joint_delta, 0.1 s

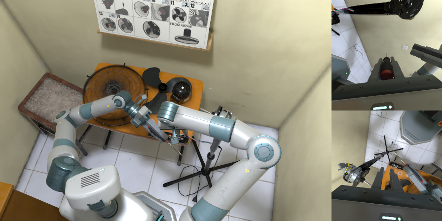R joints 117 20 -93 121 -75 91 -107, 472 -52 1046, 19 -12 -97, -41 89 -19, 23. L joints 37 41 -36 125 -73 64 -115, 438 25 956, -16 -93 -34, 19 -36 91, 30. Torso joints 626. Base. Camera 37 -262 2259, 36 24 -90, 50 -87 -3

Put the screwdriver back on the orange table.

R485449536573471494302500 L502499498501500502504490 B500500500
